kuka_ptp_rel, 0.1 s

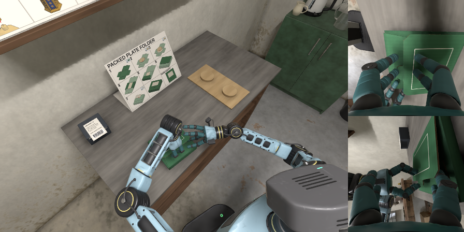R joints 16 40 -32 115 -91 32 -43, 488 -24 925, 44 88 -17, -10 -14 -99, 112, tips 18 -67 131, 19 65 132, -19 66 131, -19 -66 131. L joints 71 21 -68 88 -107 104 71, 485 60 885, -2 0 -100, 99 16 -2, 30, tips 19 24 131, 19 -23 131, -19 -23 131, -19 23 131. Torso joints 628. Base. Camera 146 249 1745, 48 -28 -83, -51 -86 0

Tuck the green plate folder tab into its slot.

R: PTP_REL {A1 0.01, A2 0.01, A3 0.01, A4 0.04, A5 -0.05, A6 0.01, A7 0.07}
L: PTP_REL {A1 0.61, A2 1.32, A3 -1.69, A4 2.69, A5 -1.03, A6 -1.73, A7 1.46}
L: GRIP(28.7)
